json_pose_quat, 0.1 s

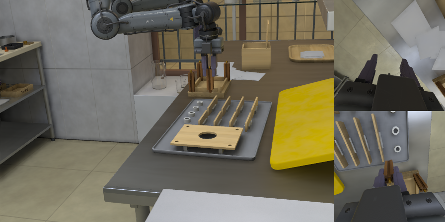R 415 -297 121, 0 0 -100, -95 32 0, 21. L 436 289 142, 0 1 -100, 38 -92 0, 56. Base. Camera 264 -1773 523, -1 94 -34, 100 -2 -7
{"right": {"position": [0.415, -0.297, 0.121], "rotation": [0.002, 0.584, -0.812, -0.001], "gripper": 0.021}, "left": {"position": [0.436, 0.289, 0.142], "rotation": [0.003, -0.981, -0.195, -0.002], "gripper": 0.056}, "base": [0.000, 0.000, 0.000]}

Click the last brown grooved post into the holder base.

{"right": {"position": [0.441, -0.252, 0.120], "rotation": [0.003, 0.587, -0.809, -0.001], "gripper": 0.000}}
